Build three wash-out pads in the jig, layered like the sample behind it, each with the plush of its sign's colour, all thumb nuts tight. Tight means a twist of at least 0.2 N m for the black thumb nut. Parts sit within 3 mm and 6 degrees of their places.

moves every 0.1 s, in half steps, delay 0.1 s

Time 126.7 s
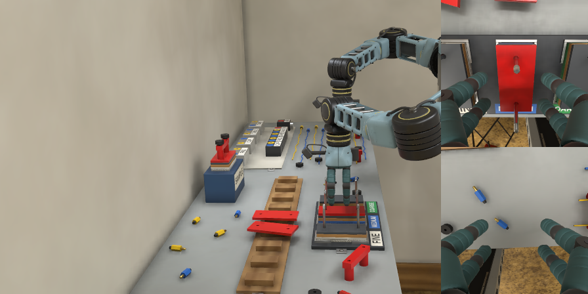C514 R588618725500600500522500598061t519462631i519539631m481538631r481461631e642551778 L565628624499600500520500598061t519539631i519461631m481461631r481538631e595576553

L399450466500516498500
L386476461500518500500
L381494459500520502500
L381506459500520502500
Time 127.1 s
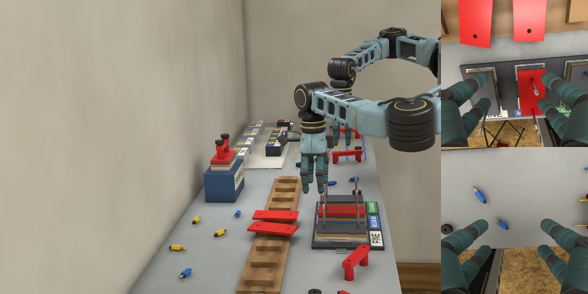C514 R588618725500600500522500598061t519462631i519539631m481538631r481461631e642551778 L548620618501600500529500596061t519539631i519461631m481461631r481538631e592572555

L384520461500518502500
L390540462498518502500
L410556470498514502500
L442564477499510504500
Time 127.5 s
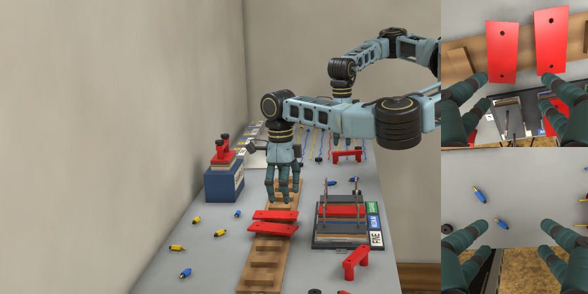C514 R588618725500600500522500598061t519462631i519539631m481538631r481461631e642551778 L528624612502600500539499592061t519539631i519461631m481461631r481538631e587572562

L471554488
hold
L500514498
hold
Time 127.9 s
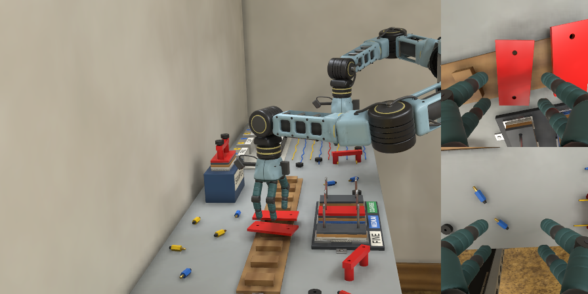C514 R588618725500600500522500598061t519462631i519539631m481538631r481461631e642551778 L522632610501600500542500591061t519539631i519461631m481461631r481538631e585574566

hold
hold
L502526500
L502550500
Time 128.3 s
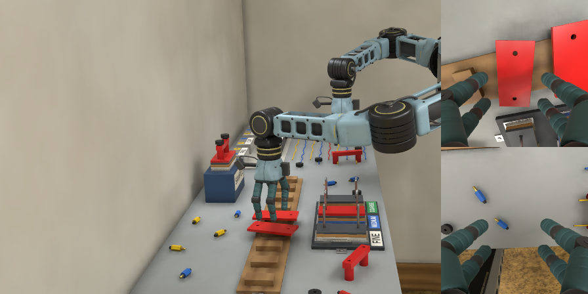C514 R588618725500600500522500598061t519462631i519539631m481538631r481461631e642551778 L522633610500600500542500591061t519539631i519461631m481461631r481538631e585575566

L502562500
L502554500
L502534498
hold
